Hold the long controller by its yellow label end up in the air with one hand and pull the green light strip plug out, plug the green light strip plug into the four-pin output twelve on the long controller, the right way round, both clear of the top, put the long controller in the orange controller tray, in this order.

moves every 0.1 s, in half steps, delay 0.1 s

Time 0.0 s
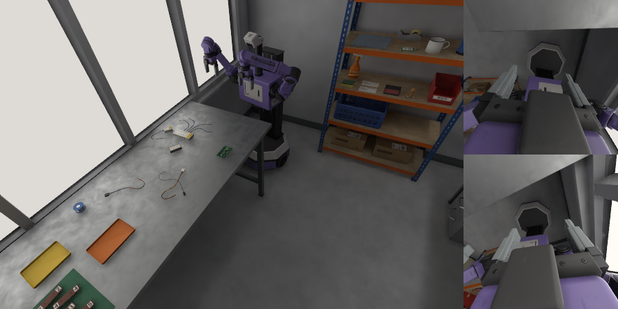C544 R436706683500600500428500570094e439690757 L498717642500600500429500570094e573693624

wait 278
R500494500 L500494500
R500486500e500486500 L500486500e500486500
R500476500e500476500 L500476500e500476500
R500464500e496464502 L500466500e501464499
R500456500e499456501 L500456500e501456499
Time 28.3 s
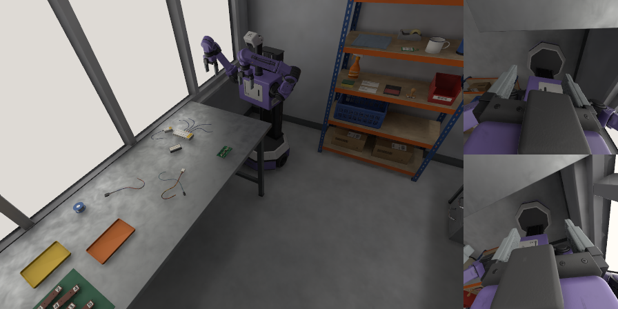C544 R436704683500600500428500570094e439688757 L498715642500600500429500570094e573692625

R500446500e503446500 L500446500e499448501
R500436500e508440497 L500436500e499442504
R501436501e507440498 L501436501e499442504
R500436500e507442498 L501436501e499442504
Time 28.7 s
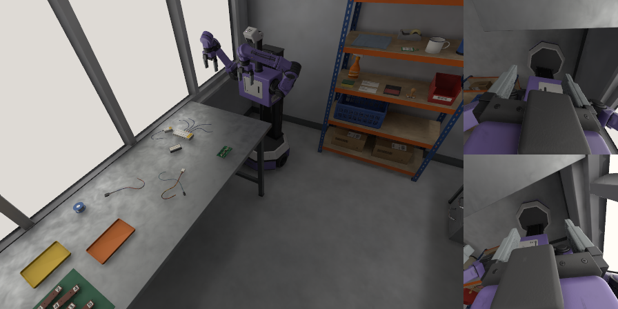C544 R436696683500600500428500570094e439680757 L498707642500600500429500570094e573684625

R500442500e503444500 L500442500e500444503
R500444500e501444499 L500444500e499444501
R500448500e499446501 L500448500e501446499
R500446500e499446501 L500448500e501446499
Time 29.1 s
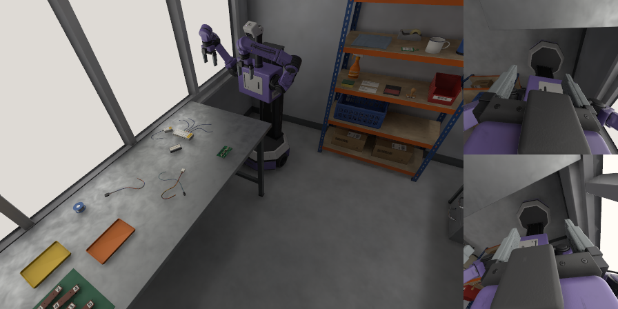C544 R436686683500600500428500570094e440671757 L498697642500600500429500570094e573674625

R500444500e500446500 L500446500e500446500
R500446500e500446500 L500446500e500446500
R500448500e499448501 L500446500e500446500
R500446500e500446500 L500444500e500446500
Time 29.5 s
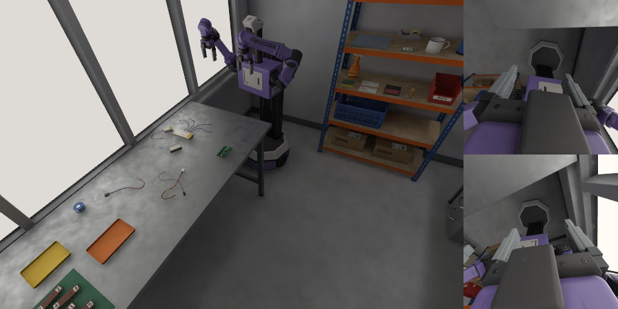C544 R436677683500600500428500570094e440662757 L498688642500600500429500570094e573665625

R501446501e499446501 L500446500e500446500
R501444501e500444500 L500444500e500446500
R501446501e499446501 L500446500e500446500
R500448500e499446501 L500448500e501446499
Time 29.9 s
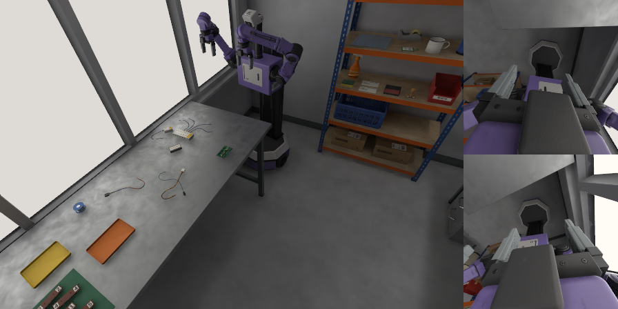C544 R436668683500600500428500570094e440653757 L498679642500600500429500570094e573656625

R500446500e500446500 L500448500e500446500
R500446500e501446499 L500446500e500446500
R500446500e500448500 L500446500e500448500
R500448500e500448500 L500446500e500448500
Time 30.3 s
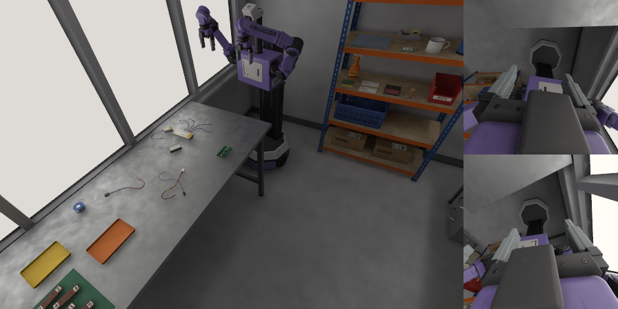C544 R436659683500600500428500570094e440644757 L498670642500600500429500570094e573647625

R500448500e499448499 L500448500e500448500
R500446500e500446500 L500446500e500446500
R500446500e500446500 L500446500e500446500
R500446500e500446500 L501448501e501446499
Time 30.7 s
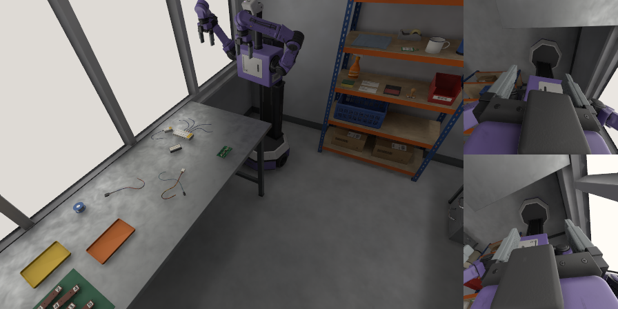C544 R436650683500600500428500570094e440635757 L498661642500600500429500570094e573639625

R500446500e500446500 L501446501e500446500
R500448500e499446501 L500448500e501446499
R500450500e496448502 L500450500e500446497
R500456500e490452505 L500456500e501450493
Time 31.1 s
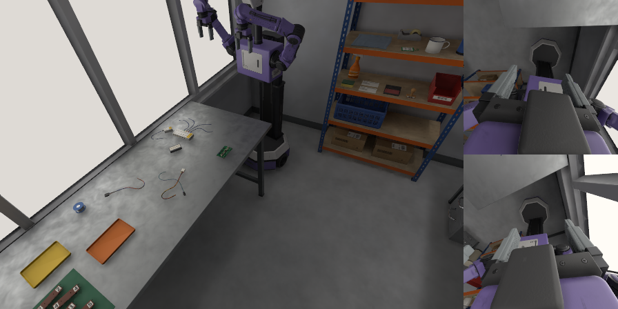C544 R436641683500600500428500570094e440626757 L498652642500600500429500570094e573630625

R500464500e490460502 L500466500e501458493
R500476500e493472502 L500476500e501472496
hold
hold
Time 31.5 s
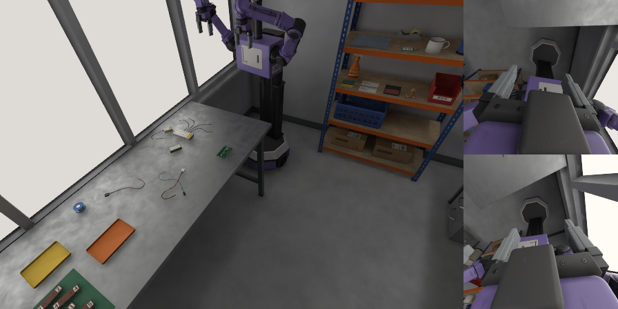C544 R436635683500600500428500570094e438619757 L498646642500600500429500570094e573622624

hold
hold
B500500502
B501500508
L500498500 B502500517
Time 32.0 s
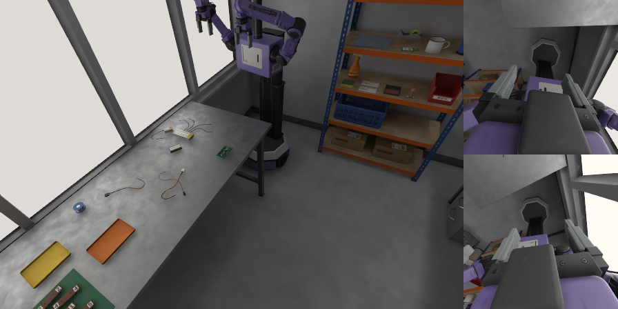C544 R436634683500600500428500570094e438618757 L498646642500600500429500570094e574622624

B503500527
B503500536
L503500497 B504500545
R503498497 B505500553
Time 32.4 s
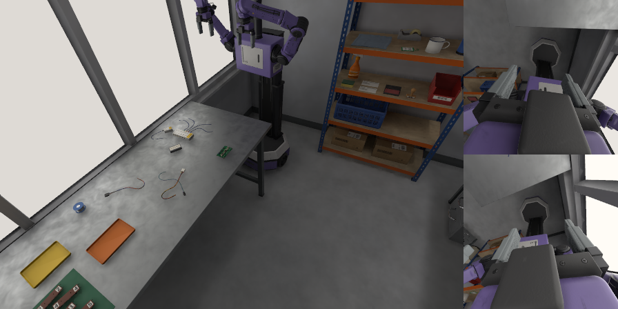C544 R438634677500600500425500566094e436618750 L501645639500600500425500566094e579622627

B507500560
B507500566
L502500499 B508500572
B508501578
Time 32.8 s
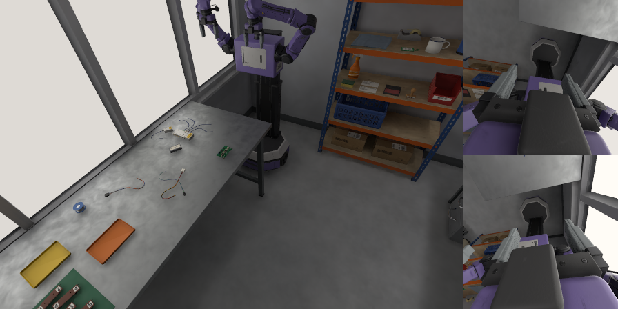C544 R446634659500600500414500552094e431618732 L515645633500600500415500552094e593622633

B508501582
B508501585
B509501587
B509501589
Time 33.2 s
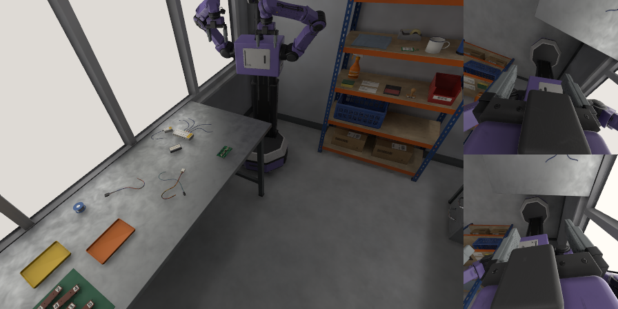C544 R461634638500600500405500531094e430618706 L534645628500600500405500531094e610622646

B509501589
R502500499 B509501587
B509501585
B509501583
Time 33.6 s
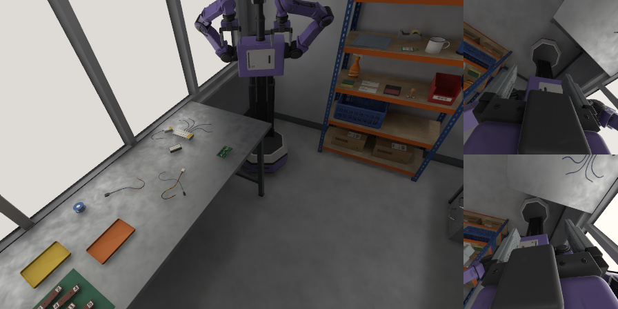C544 R482634620500600500400500507094e436618678 L556645628500600500400500507094e625622665

B508501579
B507501574
B507501568
B507501561
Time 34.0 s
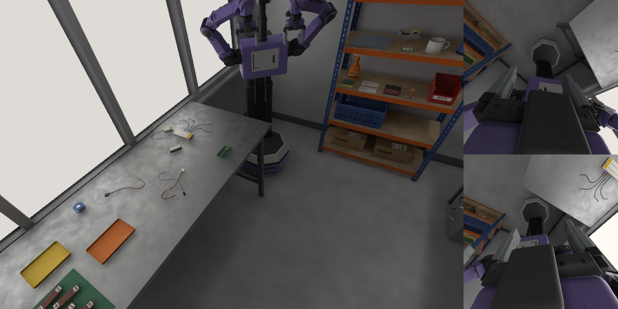C544 R505634608500600500401500484094e446618654 L575646633500600500401500485094e633622684

R498500502 B506500554
B504500546
B503500538
R496498501 L498498501 B503500529
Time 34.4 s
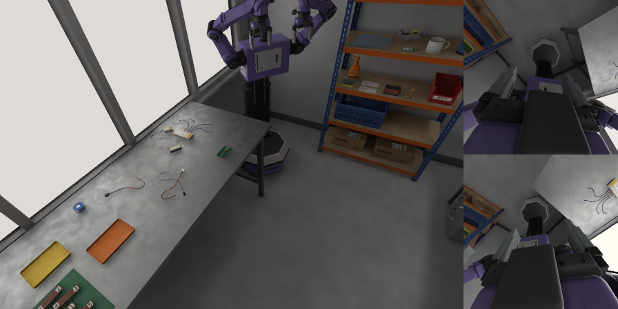C544 R522634603500600500405500469094e457618639 L587646639500600500405500469094e637622698

B502500520
B501500511
L497500497
R497500501
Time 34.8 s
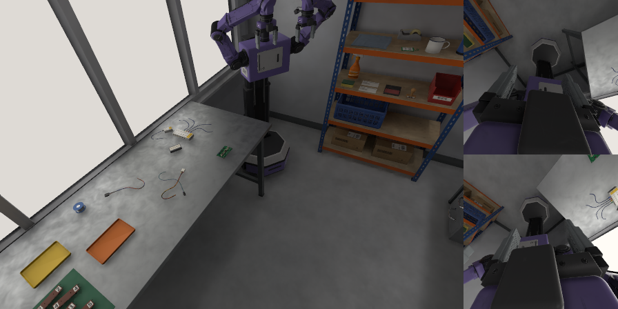C544 R529634602500600500407500463094e462618634 L591645642500600500407500463094e638622704

R497500501
hold
hold
hold
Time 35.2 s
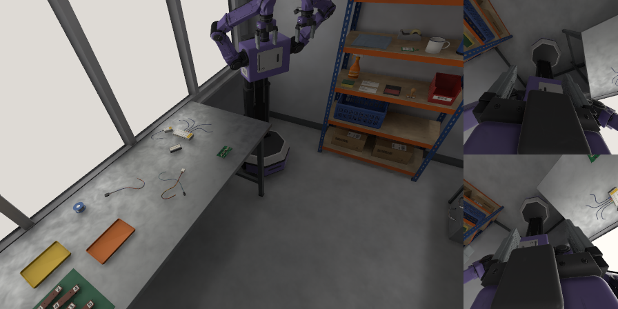C544 R529634602500600500407500463094e461618634 L591645641500600500407500463094e638622704

hold
hold
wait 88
B502500504
B508500514
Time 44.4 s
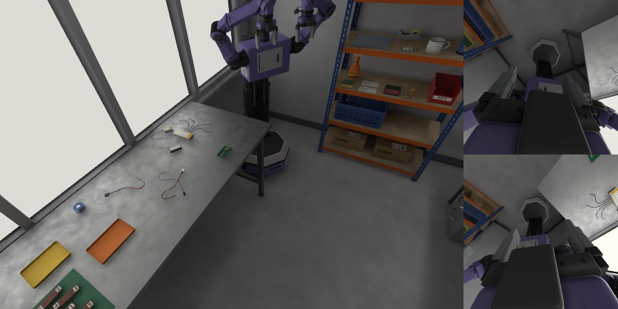C544 R529634602500600500407500463094e461618634 L591645641500600500407500463094e638622704

B517500530
R506502496 B526501546
B533502560
R511502494 L510502496 B539502569
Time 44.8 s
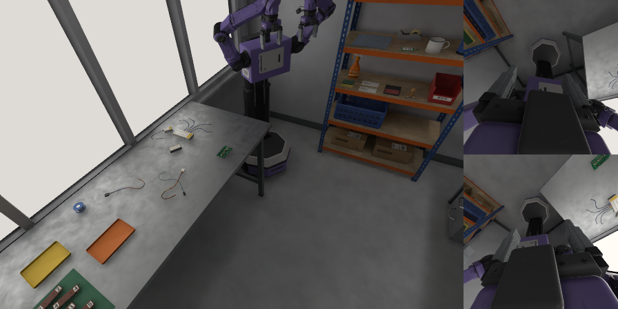C544 R537634597501600499410500456094e469618624 L597645641500600500410500457094e640622706

B543503574
L503500504 B544503577
B543503577
B540503570
